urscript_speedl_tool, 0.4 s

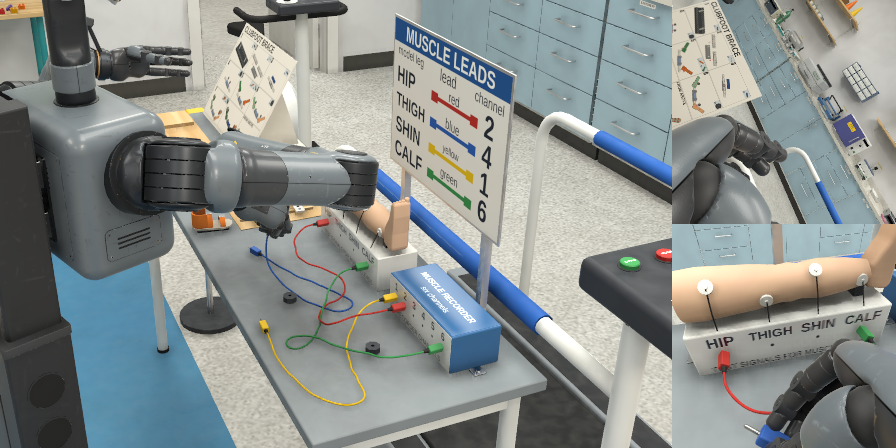R -133 853 1661, -5 81 59, 98 15 -12, 6, tips 16 35 123, 24 58 125, 6 58 124, -14 43 56. L -335 551 1834, 98 2 -19, -18 -21 -96, 96, tips 17 13 122, 29 -106 123, 6 -107 125, -18 -107 121. Base. Camera 941, 0 46 89, 100 0 0

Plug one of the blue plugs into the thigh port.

speedl(in_tool([0.013, 0.067, 0.008, -0.19, 0.13, 0.63]), a=5) # right
rq_move(255) # right
set_thumb([0.000, 0.000, 0.000]) # right
set_index([0.000, 0.000, 0.000]) # right
set_middle([0.000, 0.000, 0.000]) # right
set_ring([0.000, 0.000, 0.000]) # right
speedl(in_tool([0.000, 0.000, 0.000, 0.00, 0.00, 0.00]), a=5) # left
rq_move(0) # left
set_thumb([0.000, 0.000, 0.000]) # left
set_index([0.000, 0.000, 0.000]) # left
set_middle([0.000, 0.000, 0.000]) # left
set_ring([0.000, 0.000, 0.000]) # left
set_base([0.000, 0.000, 0.000])
